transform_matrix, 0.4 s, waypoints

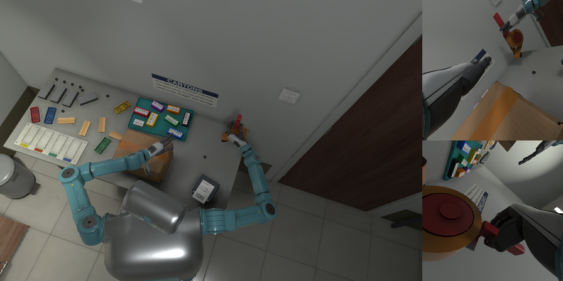R 592 -424 266, 98 -21 -1, 21 96 17, 16, tips 13 31 123, 22 61 125, 4 63 126. L 471 -20 217, 22 -22 -95, -69 66 -30, 30, tips 56 -104 75, 26 -143 97, 5 -154 102. Base. Camera -145 -106 1758, 40 -11 -91, -8 -99 8
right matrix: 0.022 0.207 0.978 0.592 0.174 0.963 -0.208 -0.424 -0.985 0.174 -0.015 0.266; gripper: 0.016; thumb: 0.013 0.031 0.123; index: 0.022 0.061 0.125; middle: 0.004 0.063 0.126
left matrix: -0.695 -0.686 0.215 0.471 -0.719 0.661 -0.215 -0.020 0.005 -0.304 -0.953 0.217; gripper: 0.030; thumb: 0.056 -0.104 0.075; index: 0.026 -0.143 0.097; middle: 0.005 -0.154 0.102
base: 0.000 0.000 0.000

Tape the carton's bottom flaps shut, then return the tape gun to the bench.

right matrix: 0.020 0.205 0.979 0.590 0.169 0.964 -0.205 -0.424 -0.985 0.169 -0.015 0.256; gripper: 0.001; thumb: 0.011 0.057 0.113; index: 0.021 0.044 0.118; middle: 0.004 0.050 0.121
left matrix: -0.695 -0.685 0.216 0.470 -0.719 0.661 -0.216 -0.020 0.005 -0.305 -0.952 0.217; gripper: 0.029
